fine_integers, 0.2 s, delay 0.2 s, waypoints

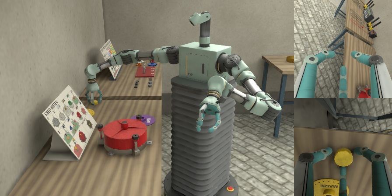R 369 -719 17, 0 0 -100, -26 97 0, 64, tips 0 -40 147, 35 20 146, -35 20 147. L 562 357 235, 79 21 -58, 61 -11 79, 48, tips 0 32 147, 28 -16 147, -28 -15 147. Base. Camera 1579 995 844, -67 -65 -37, -69 73 -3
36857,-71913,1704,-4092,31123,42,6400,0,-4001,14685,3484,1983,14637,-3460,1987,14661,56175,35661,23502,17308,17253,10982,4813,0,3202,14694,2776,-1621,14659,-2815,-1529,14671,0,0,0

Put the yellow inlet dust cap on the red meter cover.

36942,-71906,1724,-4078,31135,-36,2972,0,-2449,14689,2319,1283,14641,-2219,1279,14665,56193,35750,23445,17305,17310,10839,4941,0,3200,14699,2806,-1576,14696,-2851,-1527,14669,5,-33,7
